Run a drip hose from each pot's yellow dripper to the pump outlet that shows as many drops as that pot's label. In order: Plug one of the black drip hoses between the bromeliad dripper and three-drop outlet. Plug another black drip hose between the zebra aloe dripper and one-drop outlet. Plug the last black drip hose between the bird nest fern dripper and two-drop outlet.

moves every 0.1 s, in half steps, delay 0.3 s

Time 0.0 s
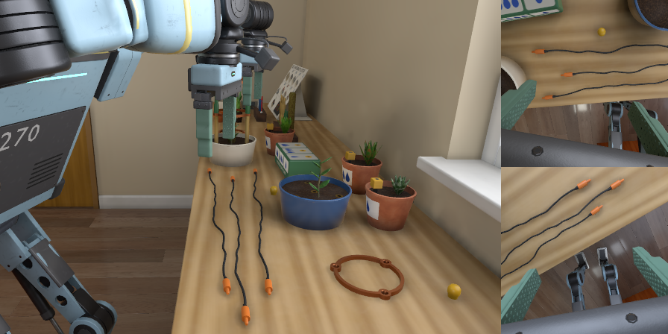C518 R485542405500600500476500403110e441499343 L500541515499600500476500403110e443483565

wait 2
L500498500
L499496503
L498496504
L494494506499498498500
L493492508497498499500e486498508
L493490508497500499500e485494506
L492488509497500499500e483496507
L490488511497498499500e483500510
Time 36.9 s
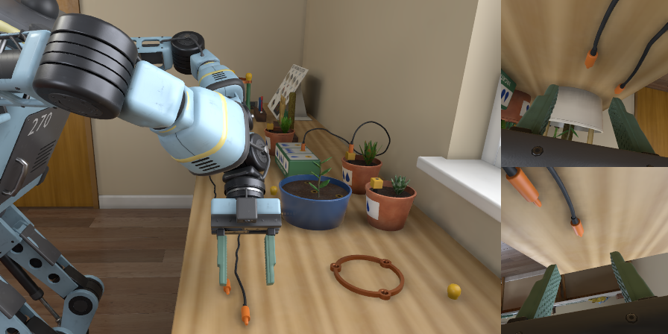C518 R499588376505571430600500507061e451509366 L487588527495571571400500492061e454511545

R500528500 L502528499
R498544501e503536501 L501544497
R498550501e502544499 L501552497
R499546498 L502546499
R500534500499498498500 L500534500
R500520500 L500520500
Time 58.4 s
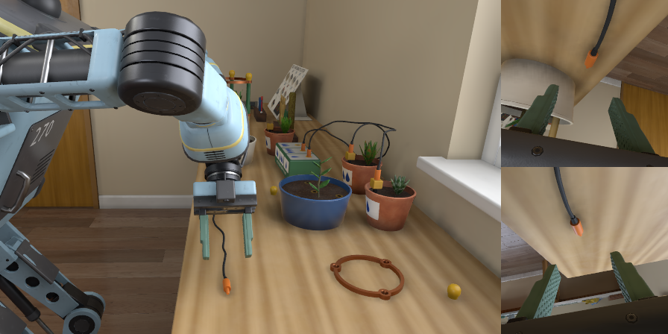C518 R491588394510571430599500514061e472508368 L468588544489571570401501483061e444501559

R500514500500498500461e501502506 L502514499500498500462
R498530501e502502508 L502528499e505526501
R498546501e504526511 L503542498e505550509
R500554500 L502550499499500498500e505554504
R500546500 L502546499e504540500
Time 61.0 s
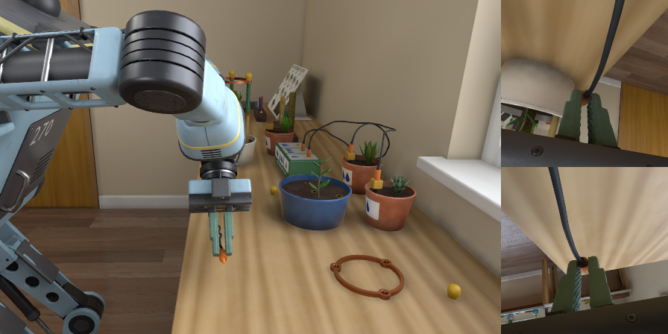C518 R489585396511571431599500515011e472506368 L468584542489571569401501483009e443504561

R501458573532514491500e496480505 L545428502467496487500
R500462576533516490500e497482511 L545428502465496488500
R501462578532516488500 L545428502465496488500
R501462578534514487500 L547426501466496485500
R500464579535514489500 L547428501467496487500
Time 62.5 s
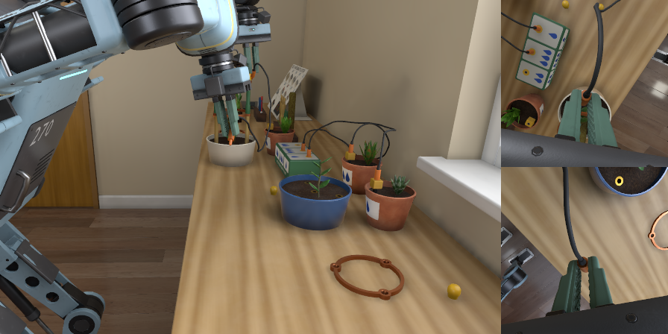C518 R489548450521598496593479469011e469489375 L501524541512599494405510469009e425487573

L500500500
hold
hold
hold
hold
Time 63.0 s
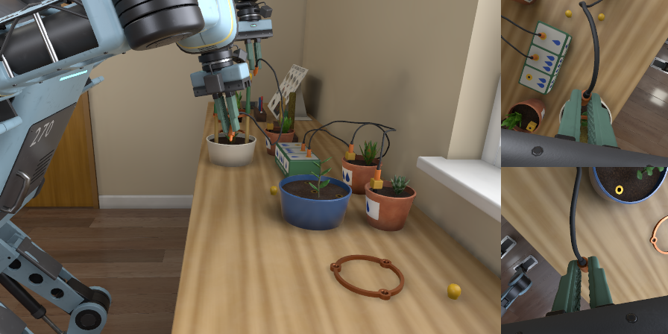C518 R489547452522598499592479467011e469490375 L502522541514599490406510468009e425487573

B502503500
B504507500
B507512500
B510517500
B513521500
B515525501
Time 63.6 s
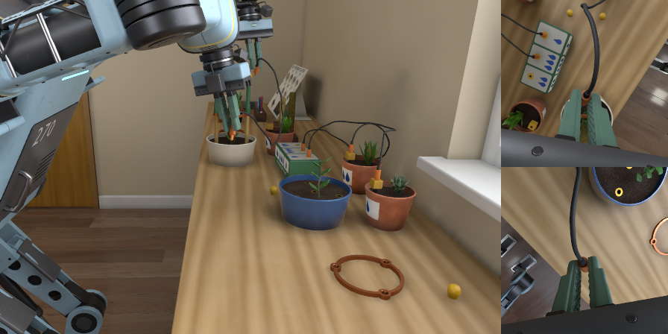C518 R489547453522598499592479467011e470489377 L503521542514599491406511468009e425486574

B517528501
B518531500
B520534500
B521536500
B522537501
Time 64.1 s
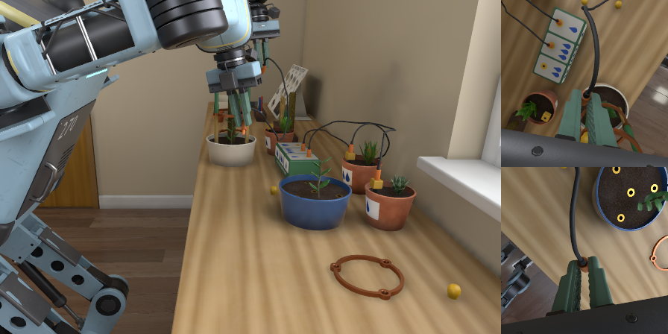C518 R496547468522598499592479468011e476489389 L510521557514599491406510468009e431486587

B522537501
B522537501
B521536500
B521534500
B519532500
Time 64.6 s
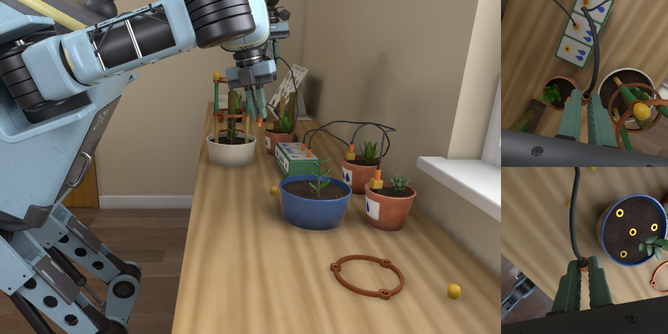C518 R506547490522598499592479468011e485489410 L519522578514599491406510468009e440486608

B518530500
B516527500
B513523501
B511518501
B508514500
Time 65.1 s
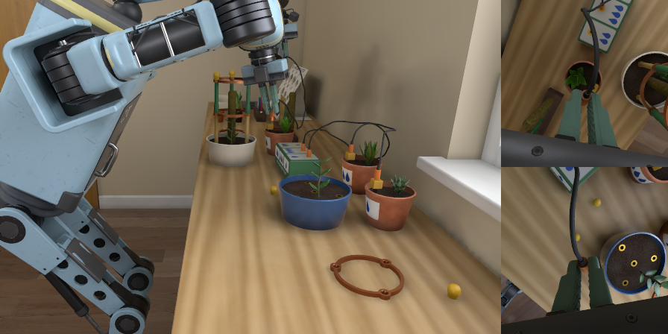C518 R514547509522598499592479468011e494489430 L528522597514599491406510468009e449487627

B505509500
B503504500
hold
hold
hold
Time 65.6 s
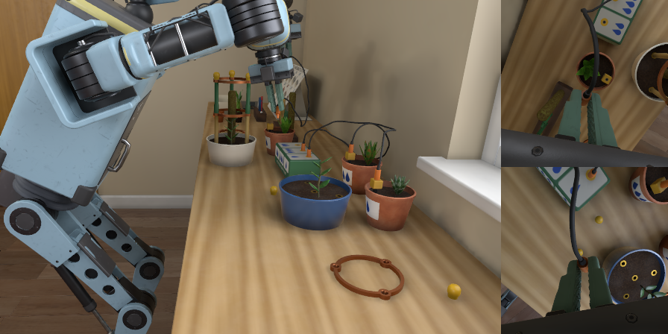C518 R518547517522598499592479468011e499489440 L531522606514599490406510468009e453487637

hold
hold
hold
hold
hold
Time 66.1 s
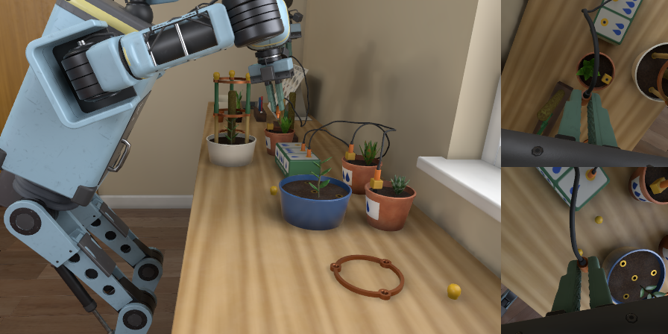C518 R518547517522598499592479468011e499489440 L531522606514599491406510468009e453486637

R504504511503502498500 L496508500497498499500
R511510526510504497500 L491518501492494498500
R518518550516508495500 L485532502486490496500
R526524568524512493500 L478544501481488495500
R531528581527516491500 L473550502475486494500
R534530587531516489500e510530541 L471554503475484494500
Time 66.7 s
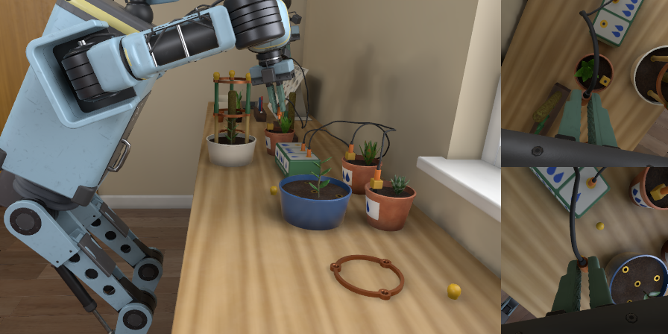C518 R519548520523597502592479466011e499490441 L530523606515598488407510465009e452488639

R533532588531516489500e507528544 L473556502475484494500
R532534583532516491500e507532540 L474558499474486492500
R532538579532516491500 L478558499473488490500
R529542573531518489500 L483560498474490487500
R529546569529518490500 L485564497474490487500
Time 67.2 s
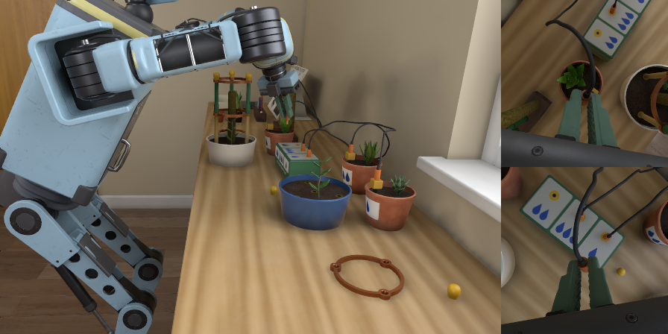C518 R528556543533591524583483447011e502498452 L523539606524592469414506450009e440499650

R527546566529518490500 L486560496474492487500
R525546559529518490500 L489558497477492488500
R522542554525516492500 L489554497480492489500
R517530541519510493500e496534528 L492540498483496491500
R511518526513506495500 L496524500489498493500
